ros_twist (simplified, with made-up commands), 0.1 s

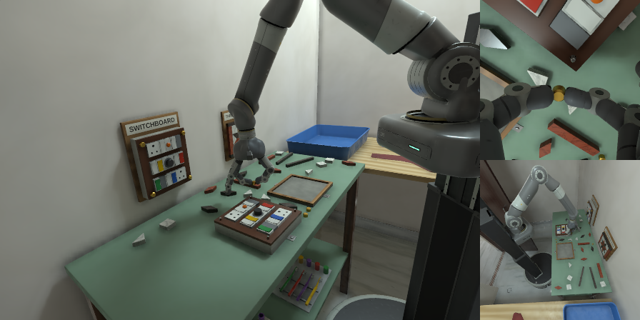R 508 -227 906, -7 1 -100, 100 -7 -7, 10, tips 0 -19 157, 30 95 177, 0 14 159, -30 101 174. Base. Camera 532 602 1291, 2 -94 -33, -100 0 -8

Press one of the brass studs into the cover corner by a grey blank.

twist: {linear: {x: 0.043, y: 0.061, z: -0.071}, angular: {x: -0.02, y: 0.01, z: -0.12}}
gripper: {position: 0.000}
thumb: {thumb_x: 0.000, thumb_y: 0.000, thumb_z: 0.000}
index: {index_x: 0.000, index_y: 0.000, index_z: 0.000}
middle: {middle_x: 0.000, middle_y: 0.000, middle_z: 0.000}
ring: {ring_x: 0.000, ring_y: 0.000, ring_z: 0.000}
cmd_vel: {linear: {x: 0.000, y: 0.000}, angular: {z: 0.00}}
